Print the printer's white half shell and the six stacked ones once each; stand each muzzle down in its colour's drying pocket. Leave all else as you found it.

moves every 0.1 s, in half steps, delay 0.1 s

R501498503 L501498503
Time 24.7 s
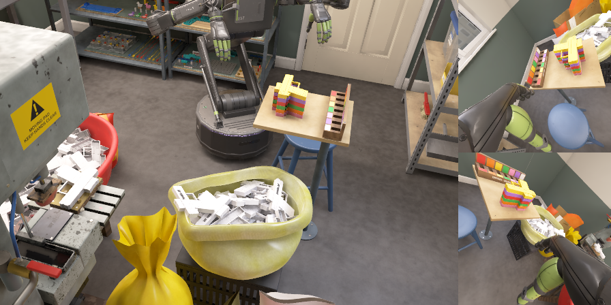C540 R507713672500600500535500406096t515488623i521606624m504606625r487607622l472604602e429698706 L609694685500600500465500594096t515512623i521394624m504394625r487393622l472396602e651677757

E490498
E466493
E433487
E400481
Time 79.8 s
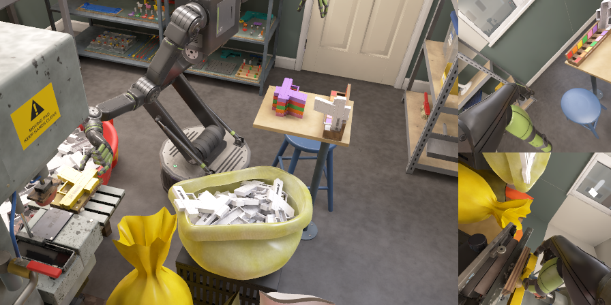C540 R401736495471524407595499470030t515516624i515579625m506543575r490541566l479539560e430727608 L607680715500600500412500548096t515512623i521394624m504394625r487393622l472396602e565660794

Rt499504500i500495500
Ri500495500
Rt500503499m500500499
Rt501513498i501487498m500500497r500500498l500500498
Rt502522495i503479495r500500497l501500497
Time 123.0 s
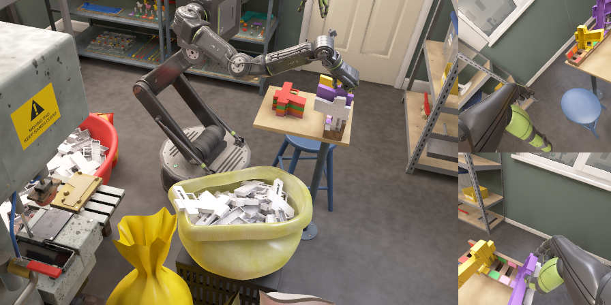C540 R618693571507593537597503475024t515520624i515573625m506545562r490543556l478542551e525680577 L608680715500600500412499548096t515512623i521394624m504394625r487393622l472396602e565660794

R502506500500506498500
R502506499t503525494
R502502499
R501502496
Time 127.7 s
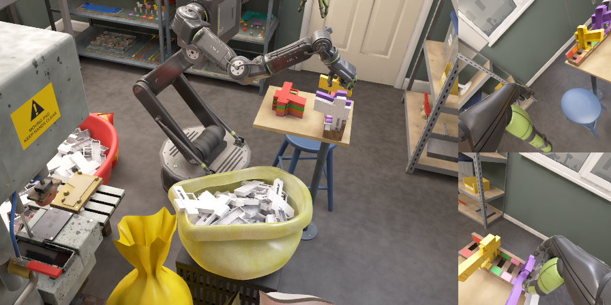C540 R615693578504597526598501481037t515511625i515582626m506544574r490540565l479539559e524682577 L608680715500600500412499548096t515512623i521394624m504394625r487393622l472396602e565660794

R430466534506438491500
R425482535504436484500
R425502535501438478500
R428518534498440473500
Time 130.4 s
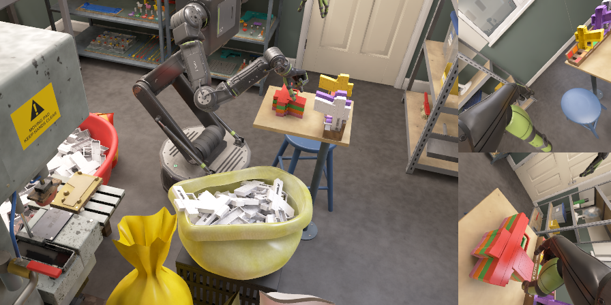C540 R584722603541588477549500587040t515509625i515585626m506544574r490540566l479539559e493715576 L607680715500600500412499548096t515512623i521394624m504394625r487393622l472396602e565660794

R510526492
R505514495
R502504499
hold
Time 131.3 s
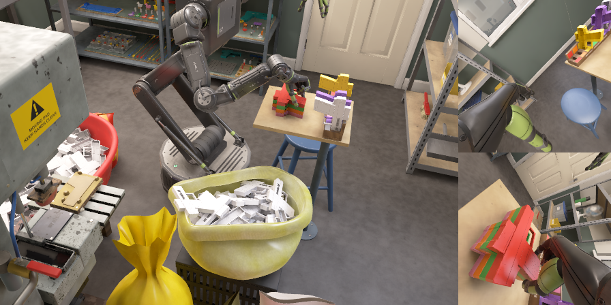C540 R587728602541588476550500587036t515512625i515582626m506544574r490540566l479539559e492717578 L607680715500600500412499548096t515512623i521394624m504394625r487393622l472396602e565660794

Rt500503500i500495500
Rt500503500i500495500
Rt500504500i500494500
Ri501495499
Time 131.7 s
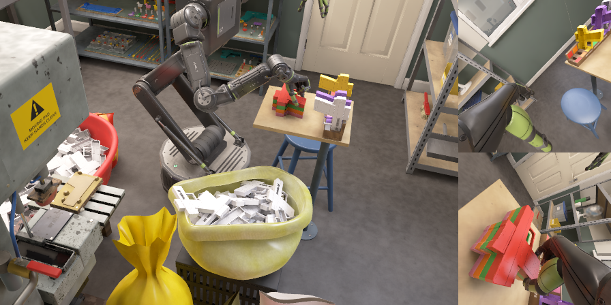C540 R587728602541588476550500587031t515515625i515577626m506544574r490540566l479539559e492717578 L607680715500600500412499548096t515512623i521394624m504394625r487393622l472396602e565660794

Rt501513498i501487498m500500498r500501498l500500498
Rt502521496i503480496m500500497r500500497
Rt502522495i502480495m500500497r500500497l501500497
R499490498t502523495i503477494m500500497r500500497
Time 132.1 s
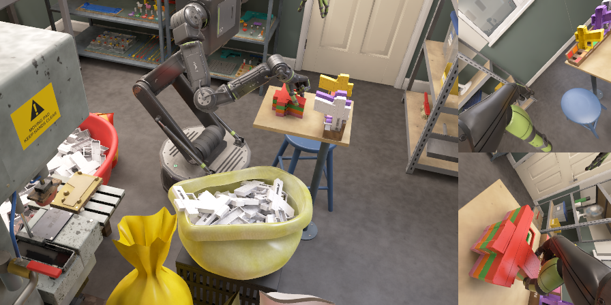C540 R587728602541588476550500587028t515517624i515575625m506544571r490540563l479539557e492717578 L607680715500600500412499548096t515512623i521394624m504394625r487393622l472396602e565660794

R499480498m500500497r500500497l501501498
R498468500m500500497r500500497l500500498
R498462500m500500497r500500497l500500498
R498468500
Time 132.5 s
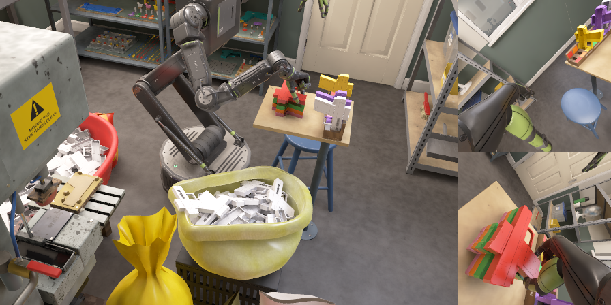C540 R587723601541588476550500587028t515516624i516575625m506544568r490540560l479540555e494715577 L607680715500600500412499548096t515512623i521394624m504394625r487393622l472396602e565660794

R498476500m500500497r500501498l500501498
R498486500
hold
Rm500501498r500501499l500501499
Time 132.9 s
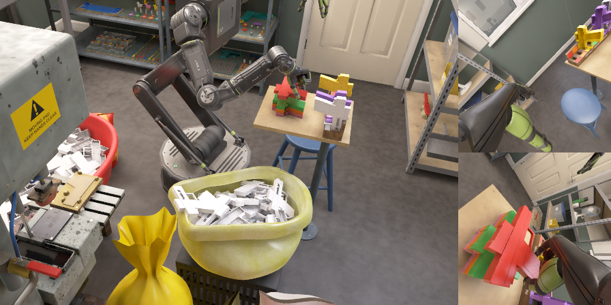C540 R587719601541588476550500587028t515516624i516575625m506544563r490541557l478541552e496713576 L608680715500600500412499548096t515512623i521394624m504394625r487393622l472396602e565660794

hold
R497498497
R490494483500508500500r499501499l500501499
R482488463500516500500
R471480433500528500500
R459476407500540500500
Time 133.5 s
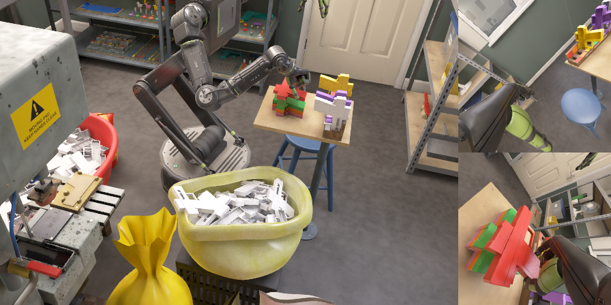C540 R585718598539588474555500584028t515516624i516575625m506545563r490542556l478542551e494713574 L608680715500600500412499548096t515512623i521394624m504394625r487393622l472396602e565660794

R450472395500546500500
R444472393500548500500e448486477
R439472396500548500500e447486481
R434474399500548502500e445484480
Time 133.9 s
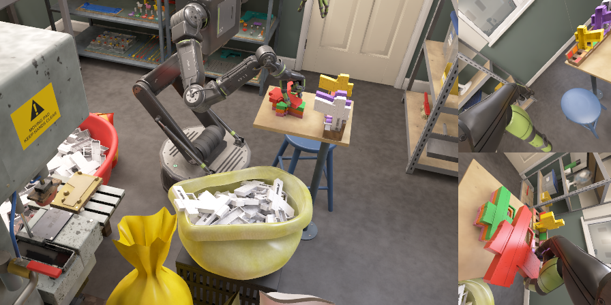C540 R573712573527588462582500558028t515516624i516575625m506545563r490542556l478542551e480709568 L607680715500600500412499548096t515512623i521394624m504394625r487393622l472396602e565660794

R429476402500550502500
R426476406500550502500
R421478411500548500500
R416480413500548500500
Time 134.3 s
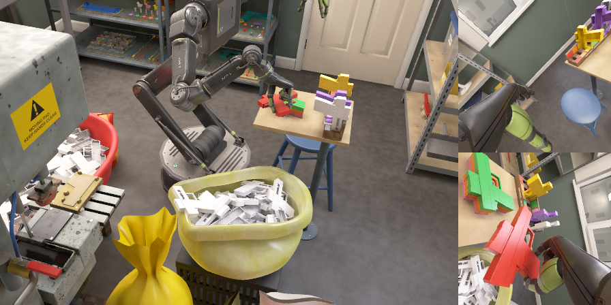C540 R560708554513589456596501529028t515516624i516575625m506545563r490542556l478542551e470706565 L607680715500600500412499548096t515512623i521394624m504394625r487393622l472396602e565660794

R413482417500548500500e443484496
R412484421500548502500e449486500
R405488425500550502500e446486501
R402490429500548500500e447490506
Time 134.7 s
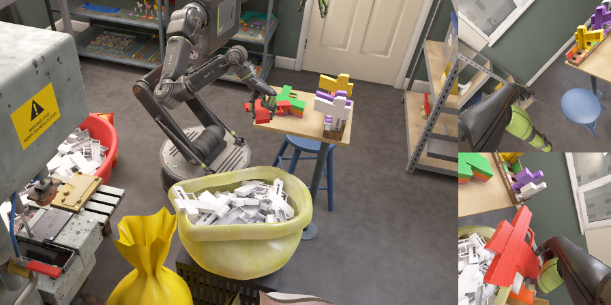C540 R540704535496589455600501492028t515516624i516575625m506545563r490542556l478542551e457702563 L607680715500600500412500548096t515512623i521394624m504394625r487393622l472396602e565660794

R399492434500548500500e452496511
R396494435500550502500
R395498441500548502500t503523496i502478495r500501499
R390500446500548502500
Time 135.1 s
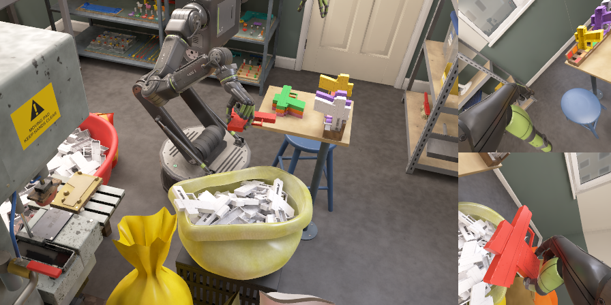C540 R515703518478589460588501453028t515516624i516575625m506545563r490542556l478542551e444701566 L607680715500600500412500548096t515512623i521394624m504394625r487393622l472396602e565660794

R384504451500548500500
R381506454502550500500
R382510459501548502500
R383512465500546502500
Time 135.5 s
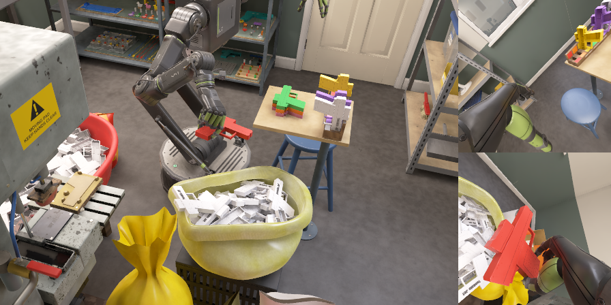C540 R492703509467590470569501427028t516517625i516575625m506545563r490543555l478542551e440704570 L607680715500600500412500548096t515512623i521394624m504394625r487393622l472396602e565660794

R381514473500548502500
R380516477502546500500
R379518482502546500500
R378520486500544502500
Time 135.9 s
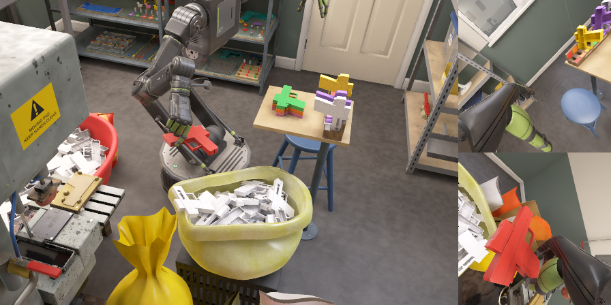C540 R466706503459590484539501408028t516517625i516575625m506545563r490543555l478542551e435707575 L607680715500600500412500548096t515512623i521394624m504394625r487393622l472396602e565660794

R376522492500544502500
R377524499502544500500
R377526505502544500500
R378524511500542502500e480506524
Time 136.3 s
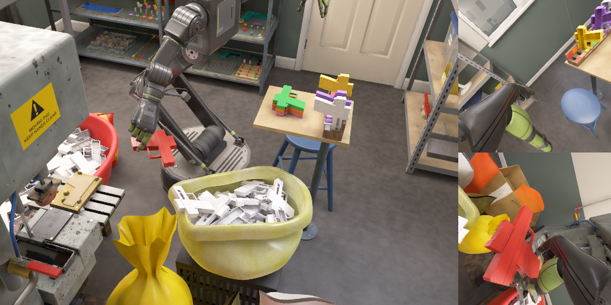C540 R438711501456590499507502400028t516517625i516575625m506545563r490543555l478542551e432710580 L607680715500600500412500548096t515512623i521394624m504394625r487393622l472396602e565660794

R376526517500542502500e478506523
R381526522500542500500e483506520
R382528527502542500500e485504519
R386528528502540500500e486500517
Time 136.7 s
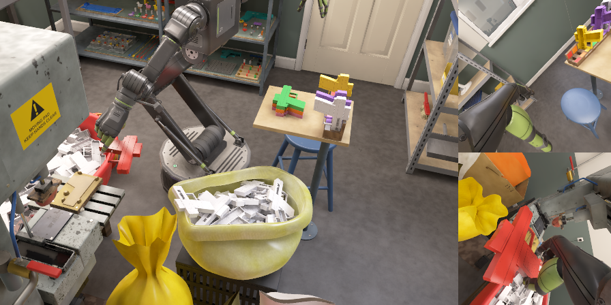C540 R412716505458590512475501403028t516517625i516575625m506545563r490543555l478542551e428711584 L607680715500600501412500548096t515512623i521394624m504394625r487393622l472396602e565660794

R402530513502532500500
R422532491500524502500
R447534464500514502500
R470536447
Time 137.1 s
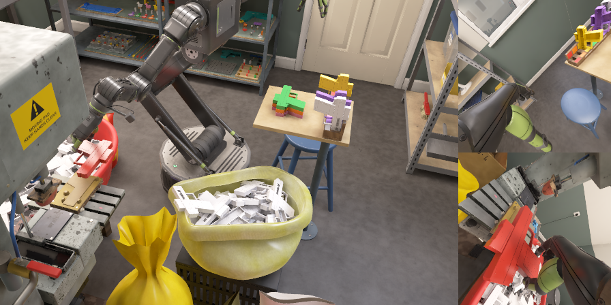C540 R390722508463590523452502413028t516517625i516575625m506545563r490543555l478542551e425710585 L607680715500600500412500548096t515512623i521394624m504394625r487393622l472396602e565660794

R485526451
R494518466
R500510484t501523495
hold
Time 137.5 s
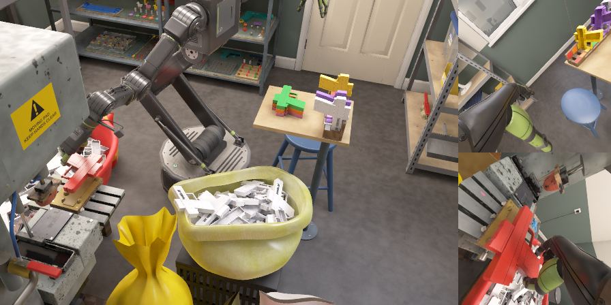C540 R385728498463590524449502414028t516517625i516575625m506545563r490543555l478542551e427704579 L607680715500600501412500548096t515512623i521394624m504394625r487393622l472396602e565660794

hold
hold
hold
hold
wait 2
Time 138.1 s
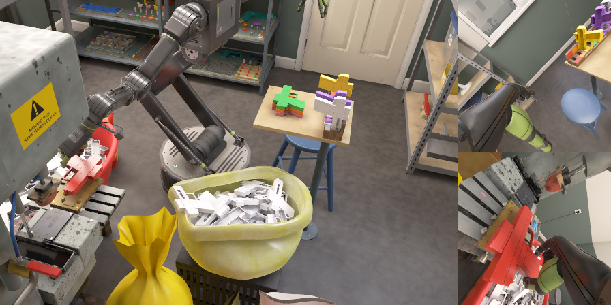C540 R385729498463590524450502414028t516517624i516575625m506545563r490543555l478542551e427704579 L607680715500600501412500548096t515512623i521394624m504394625r487393622l472396602e565660794

hold
R506496501
hold
R506496501
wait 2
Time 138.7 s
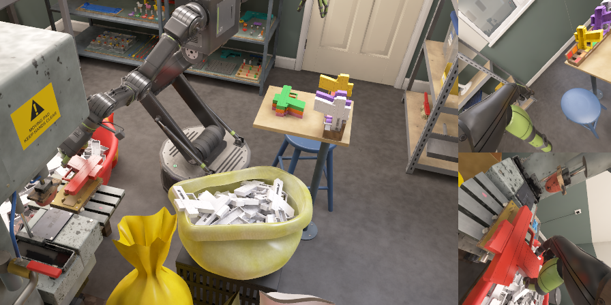C540 R385728498463590524450502414028t516517624i516575625m506545563r490543555l478542551e427704579 L607680715500600501412500548096t515512623i521394624m504394625r487393622l472396602e565660794

R497502487
R492506473
R490510465500498500500
R490516465
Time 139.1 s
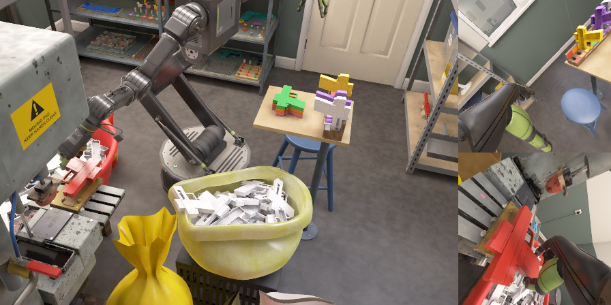C540 R384729495463590524450502414028t516517624i516575625m506545563r490543555l478542551e428702577 L607680715500600501412500548096t515512623i521394624m504394625r487393622l472396602e565660794

R494518476
R499518489
R500514498
R502510500t501517497i502483497
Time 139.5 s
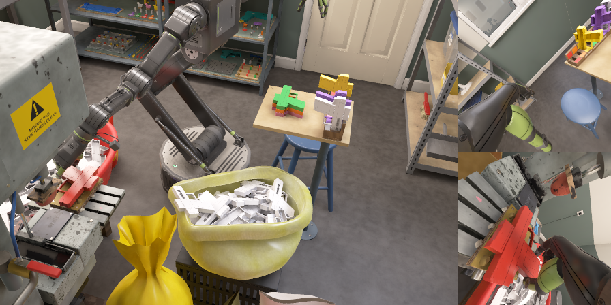C540 R382734490463590524450502413028t516517624i516575625m506545563r490543555l478542551e429698573 L607680715500600501412500548096t515512623i521394624m504394625r487393622l472396602e565660794

Rt500506499i500494499
Rt500499500i500501500
Rt500497500i500503500
Rt500495500i500505500
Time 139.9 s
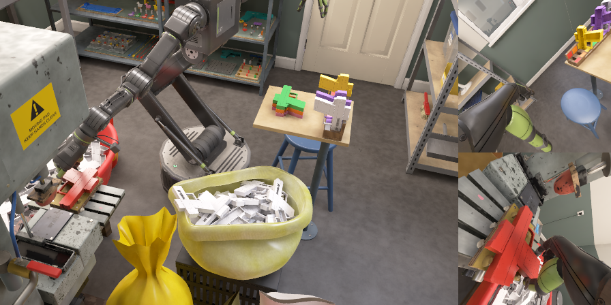C540 R382735489463590523451502413030t516515624i515576626m506545563r490543555l478542551e429698573 L607680715500600501412500548096t515512623i521394624m504394625r487393622l472396602e565660794

Rt500493500i500508500m500499505r500498504l501498503
Rt500495500i500506500m500498507r500499503l500499503
Rt500498500m500499508r500498506l500499504
R502494500m500500506r500499504l500499502
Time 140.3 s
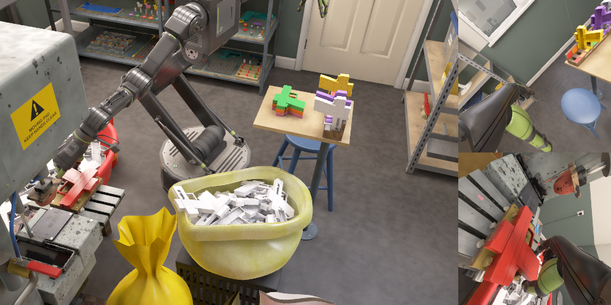C540 R382735489463590523451502413040t515509625i515584626m506543567r490541558l478541553e429698573 L607680715500600501412500548096t515512623i521394624m504394625r487393622l472396602e565660794

R511476497m500501504l501498504
R519454490r500500502
R524444487m500500501r500500502l501499503
R521448489m500500501r500500502
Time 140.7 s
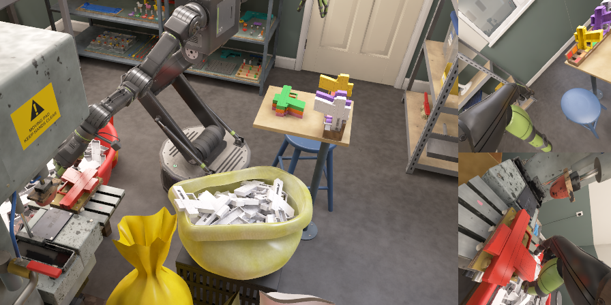C540 R384731488463590523451502413040t516509624i515585626m506544573r490540563l478539557e430697571 L607680715500600501412500548096t515512623i521394624m504394625r487393622l472396602e565660794

R514468495r500500502l500500502
Rr500500502
R502498500
hold
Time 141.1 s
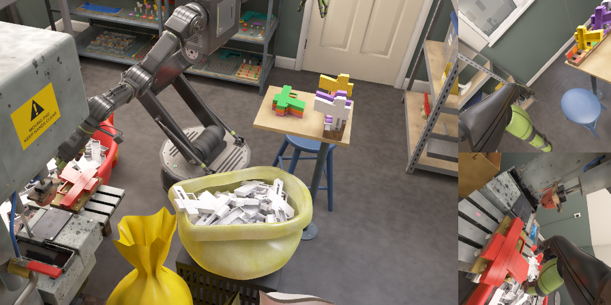C540 R387724487463590523451502413040t516509624i515585626m506544574r490540566l478539560e430694570 L607680715500600501412500548096t515512623i521394624m504394625r487393622l472396602e565660794

R504494501498500500500
R512484511493498496500
R519472523485498492500
R528452538476498488500
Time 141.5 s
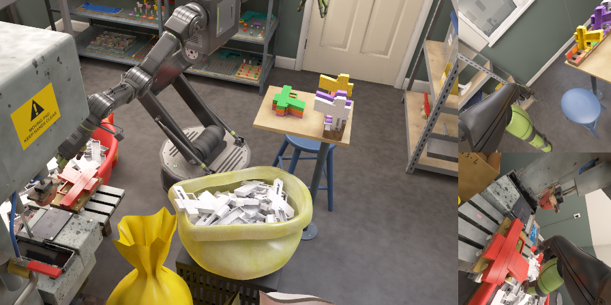C540 R388722488465591520451500413040t516509624i515585626m506544574r490540566l478539560e430696571 L607680715500600501412500548096t515512623i521394624m504394625r487393622l472396602e565660794

R537434552469498484500e492560548
R542424562463496483500
R548416565458496479500
R550406556454494476500
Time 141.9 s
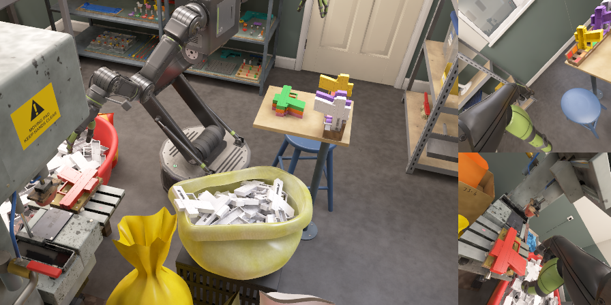C540 R398706500478597490452480414040t516509624i515585626m506544574r490540566l478539560e430711582 L607680715500600501412500548096t515512623i521394624m504394625r487393622l472396602e565660794

R550402533454494476500
R550398508452494476500
R547396487453494474500e525490473
R543394476453494474500e522482468
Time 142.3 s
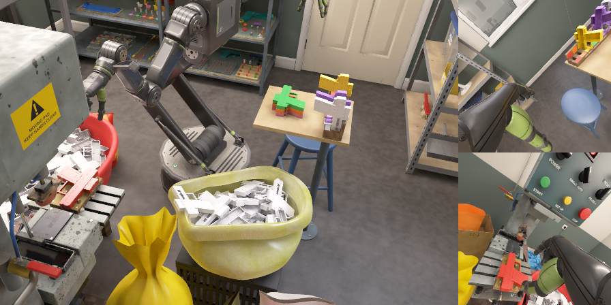C540 R407687502494591459451462422040t516509624i515585626m506544574r490540566l478539560e435714582 L607680715500600501412500548096t515512623i521394624m504394625r487393622l472396602e565660794

R544390472450496475500e525482467
R542396471452496476500e526484469
R538404470456494479500e525484473
R528424464465496483500e518482478
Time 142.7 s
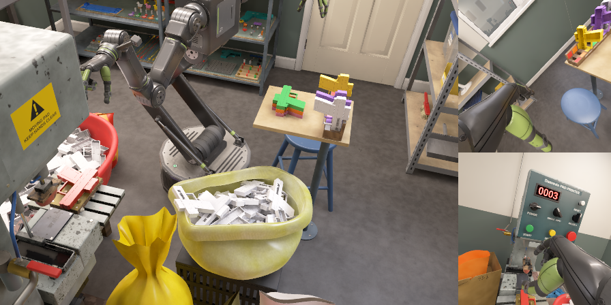C540 R417663495511571430445446437040t516509624i515585626m506544574r490540566l478539560e440710575 L607680715500600501412500548096t515512623i521394624m504394625r487393622l472396602e565660794

R513450456476498488500
R501474455487498495500
R494490459494500499500
R495496472498500500500
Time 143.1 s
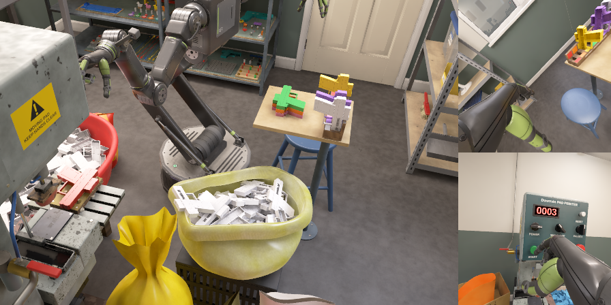C540 R419653485518558421442441444040t516509624i515585626m506544574r490540566l478539560e442706570 L607680715500600501412500548096t515512623i521394624m504394625r487393622l472396602e565660794

R498498485
R502498499
R506500510i499503500
R510504527500500502500i499504500
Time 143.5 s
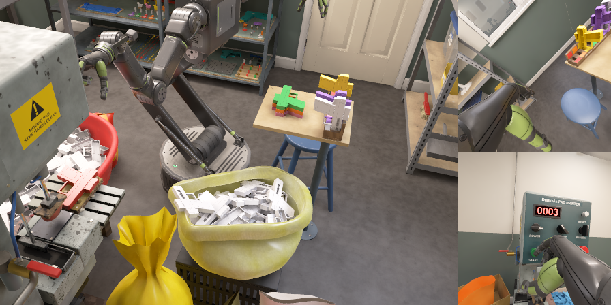C540 R418653483518557420441441445039t516509624i515582626m506544574r490540566l478539560e442704569 L607680715500600500412500548096t515512623i521394624m504394625r487393622l472396602e565660794

R515506549501498506500i499501500
R512510552502492517500t500502500i501497500
R504520542500486533500t500510500i501490500m500500498r500500498l501501498
R497532530501480546500t500503500i501498500m499500500r501500500l501500500
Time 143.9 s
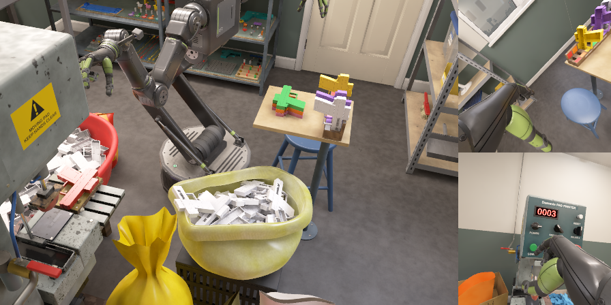C540 R420655492515559421449436443038t515510625i515583626m506544574r490540566l478539560e443709572 L607680715500600501412500548096t515512623i521394624m504394625r487393622l472396602e565660794

R489542520503474556500t500511499i500490499m500500498r500500499l500500499e461530548
R486546515502472560500t500498500i500502500m500500501r500500501l500500501
R485546513501474562500
R486544513500474560500
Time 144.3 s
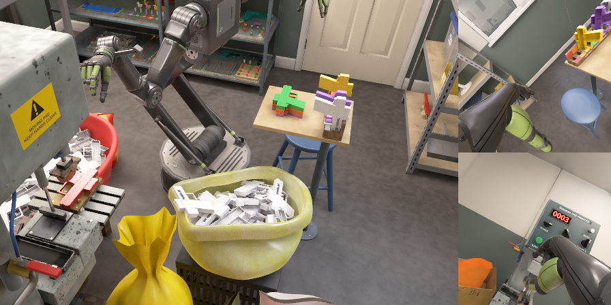C540 R417665497504564423491423436029t515516624i515578625m506544573r490540565l479539559e436715582 L607680715500600501412500548096t515512623i521394624m504394625r487393622l472396602e565660794

R488546514499472562500
R486546513501472562500
R486546513501474562500
R486546513500474560500
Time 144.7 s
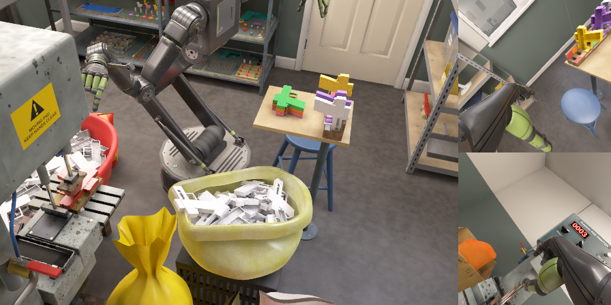C540 R413675500490562422539431439034t515513625i515581626m506544574r490540566l479539560e426717593 L607680715500600500412500548096t515512623i521394624m504394625r487393622l472396602e565660794

R486548513502474560500
R486548515501474562500
R486546513502472560500
R485548513502474560500
